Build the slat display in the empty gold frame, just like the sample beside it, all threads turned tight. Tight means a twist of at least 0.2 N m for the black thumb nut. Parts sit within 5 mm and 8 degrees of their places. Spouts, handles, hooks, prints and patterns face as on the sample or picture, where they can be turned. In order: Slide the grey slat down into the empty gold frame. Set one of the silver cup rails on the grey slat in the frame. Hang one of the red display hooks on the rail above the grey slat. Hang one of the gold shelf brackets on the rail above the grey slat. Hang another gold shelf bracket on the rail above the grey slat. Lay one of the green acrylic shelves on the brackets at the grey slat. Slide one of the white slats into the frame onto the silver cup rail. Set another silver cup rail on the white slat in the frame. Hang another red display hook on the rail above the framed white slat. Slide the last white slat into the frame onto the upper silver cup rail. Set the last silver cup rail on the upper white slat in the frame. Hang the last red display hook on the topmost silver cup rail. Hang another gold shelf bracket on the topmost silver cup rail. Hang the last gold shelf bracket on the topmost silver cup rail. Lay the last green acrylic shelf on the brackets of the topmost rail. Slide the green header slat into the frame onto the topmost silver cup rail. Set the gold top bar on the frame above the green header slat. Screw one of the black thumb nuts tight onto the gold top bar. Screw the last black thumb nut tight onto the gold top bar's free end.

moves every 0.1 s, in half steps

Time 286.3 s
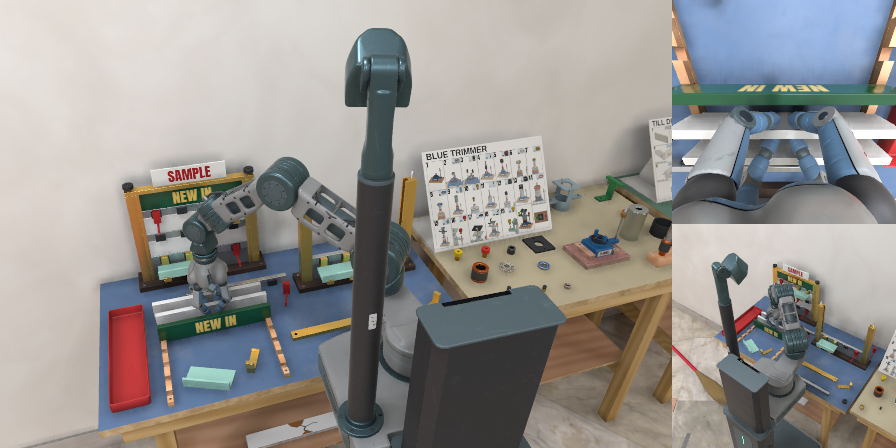C533 R423761540500600500410500544022t500480658i520500658m500521658r479500658e477653519

Rt500523484i467500476m500465475r535500475
R500500500t500523485i467500477m500466475r534500476
Ri467500476m500466475r534500475
Rm500466475
hold
Rr534500476
R502490499
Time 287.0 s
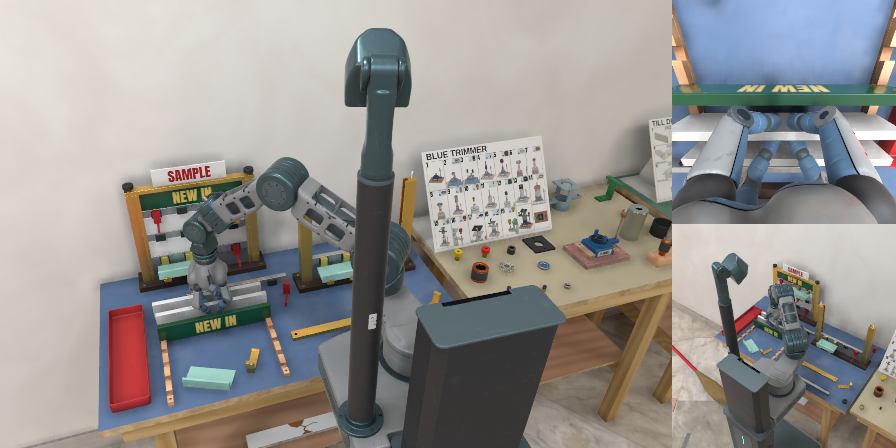C533 R423761540500600500410500544018t500482656i518500656m500519656r481500656e477653520

R503476501
R511456503
R526438507
R545424512
R560418517
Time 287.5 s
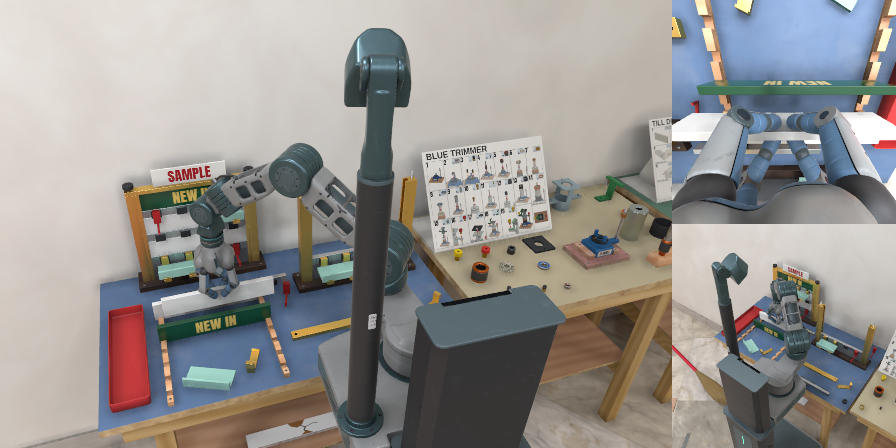C533 R428748542500600500410500544018t500482656i518500656m500519656r481500656e485644519

R567416520
R569416520
R571418519
R573418518
R574420520
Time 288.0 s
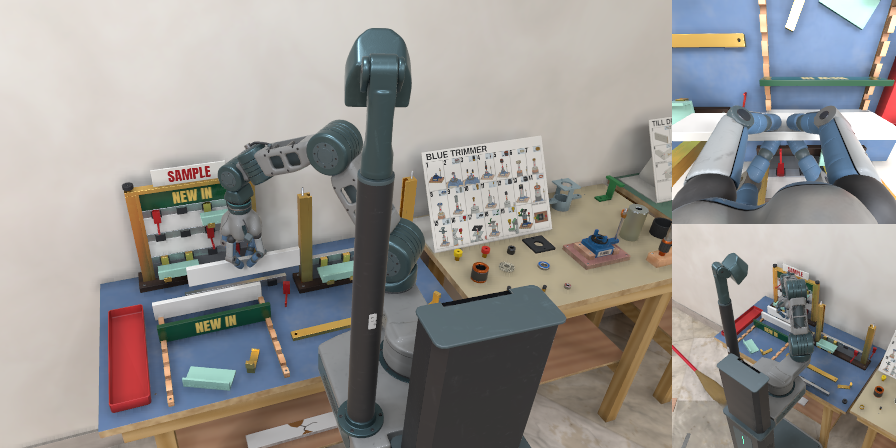C533 R449724547499600500410499544018t500482656i518500656m500519656r481500656e506630518

R575420522
R578424522
R581430520
R588438523
R591446528e576486493
